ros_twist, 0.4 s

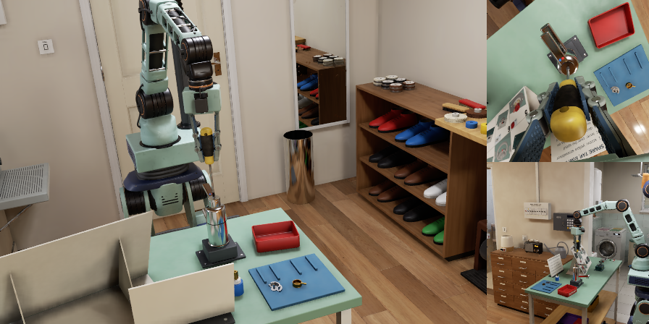R 534 46 323, 2 0 -100, 35 94 0, 28. Base. Camera 1865 -289 838, -88 29 -37, 34 94 -8

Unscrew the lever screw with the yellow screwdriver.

twist: {linear: {x: 0.001, y: -0.006, z: 0.000}, angular: {x: 0.01, y: 0.01, z: 2.09}}
gripper: {position: 0.019}
cmd_vel: {linear: {x: 0.000, y: 0.000}, angular: {z: 0.000}}
